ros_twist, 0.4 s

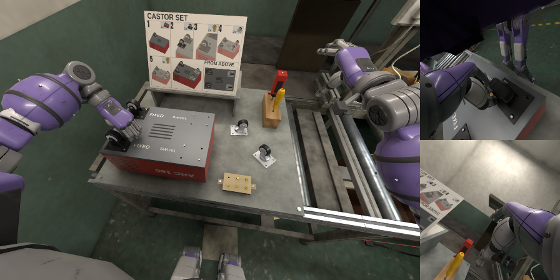R 549 -239 373, 70 12 -71, 70 13 71, 96, tips 15 -12 123, 21 106 124, 4 106 125, -13 107 122. L 383 356 168, -1 0 -100, 36 93 0, 18, tips 15 -29 124, 21 -63 125, 4 -62 125, -12 -63 122. Base. Head 9 55. Camera 90 11 632, 57 9 -82, 15 -99 0

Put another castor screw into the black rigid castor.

right_twist: {linear: {x: 0.000, y: 0.000, z: 0.000}, angular: {x: 0.00, y: 0.00, z: 0.00}}
right_gripper: {position: 0.096}
right_thumb: {thumb_x: 0.000, thumb_y: 0.000, thumb_z: 0.000}
right_index: {index_x: 0.000, index_y: 0.000, index_z: 0.000}
right_middle: {middle_x: 0.000, middle_y: 0.000, middle_z: 0.000}
right_ring: {ring_x: 0.000, ring_y: 0.000, ring_z: 0.000}
left_twist: {linear: {x: 0.020, y: -0.006, z: 0.096}, angular: {x: 0.00, y: 0.00, z: 0.00}}
left_gripper: {position: 0.018}
left_thumb: {thumb_x: 0.000, thumb_y: 0.000, thumb_z: 0.000}
left_index: {index_x: 0.000, index_y: 0.000, index_z: 0.000}
left_middle: {middle_x: 0.000, middle_y: 0.000, middle_z: 0.000}
left_ring: {ring_x: 0.000, ring_y: 0.000, ring_z: 0.000}
cmd_vel: {linear: {x: 0.000, y: 0.000}, angular: {z: 0.000}}
head: {pan: 0.00, tilt: 0.00}
